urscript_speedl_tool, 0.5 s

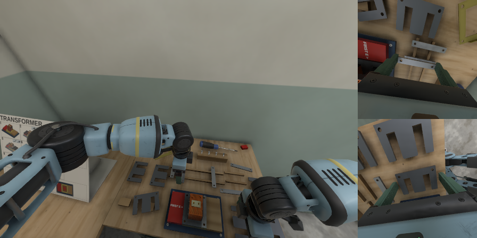R 221 541 123, 1 100 0, -16 0 -99, 106. L 8 512 299, 0 100 1, 16 -1 99, 95. Head 0 38. Camera 564, 0 62 79, 100 0 0

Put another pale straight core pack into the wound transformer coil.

speedl(in_tool([0.000, 0.000, 0.000, 0.00, 0.00, 0.00]), a=5) # right
rq_move(9) # right
speedl(in_tool([-0.034, -0.190, -0.025, 0.00, 0.00, 0.00]), a=5) # left
rq_move(58) # left
set_head([0.00, 0.00])
